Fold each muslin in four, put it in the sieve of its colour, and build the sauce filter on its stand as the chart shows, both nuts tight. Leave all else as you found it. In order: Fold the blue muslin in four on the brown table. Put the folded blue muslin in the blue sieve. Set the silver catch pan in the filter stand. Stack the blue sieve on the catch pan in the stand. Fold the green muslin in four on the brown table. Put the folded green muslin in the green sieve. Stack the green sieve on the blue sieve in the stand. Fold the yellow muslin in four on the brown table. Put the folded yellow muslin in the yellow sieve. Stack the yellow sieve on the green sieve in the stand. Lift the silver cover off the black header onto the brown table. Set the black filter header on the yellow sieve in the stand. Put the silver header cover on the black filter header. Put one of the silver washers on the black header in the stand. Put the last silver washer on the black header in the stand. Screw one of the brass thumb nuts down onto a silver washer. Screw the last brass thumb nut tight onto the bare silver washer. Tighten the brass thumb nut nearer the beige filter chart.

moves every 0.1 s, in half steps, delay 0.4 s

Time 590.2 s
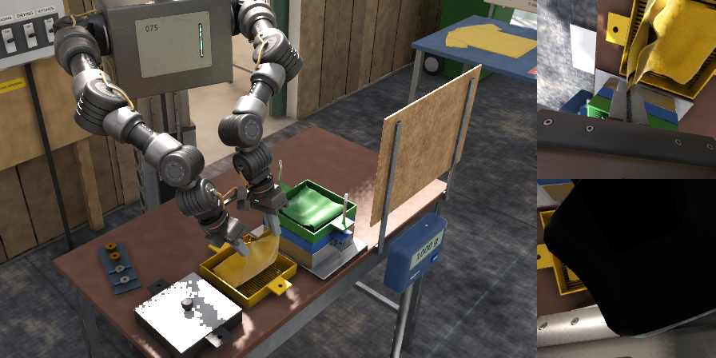C534 R486729507547587516570475433003e405643532 L504729527527596492431525568004e504634583

hold
hold
hold
R497494501 L496496503
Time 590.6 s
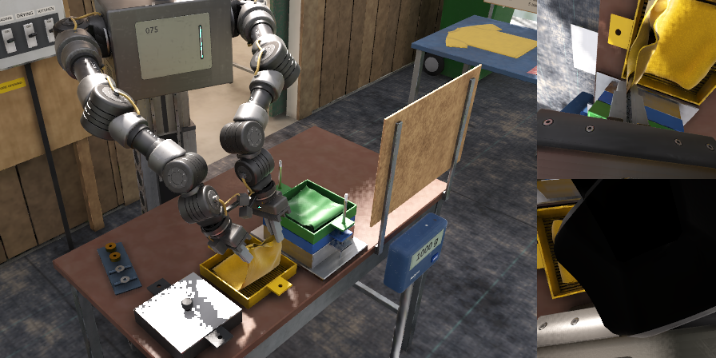C534 R487732506548587516569474433003e408646534 L506732525527596492431525568004e503638583

R494488504 L496490505
R492480507499500502500 L491482509
R490476511501500503500 L490476511502500501500
R489474513 L488474510
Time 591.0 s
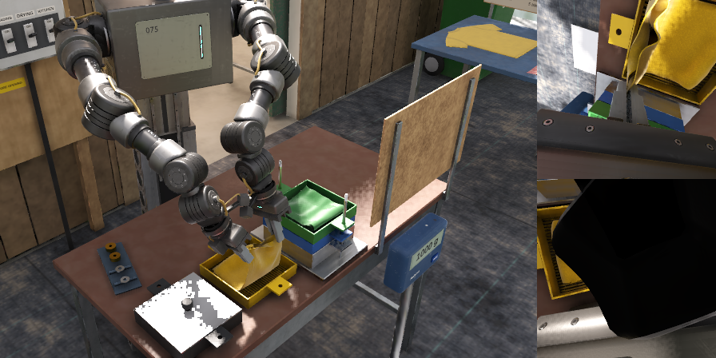C534 R487732506547587516569474433003e408646534 L506732525527596492431525568004e503638583

R488474512502500501500 L490474511501500503500
R488474512502500501500 L489474513501500503500
R488474510501500503500 L488474512501500503500
R488476512503500504500 L488476512501500503500
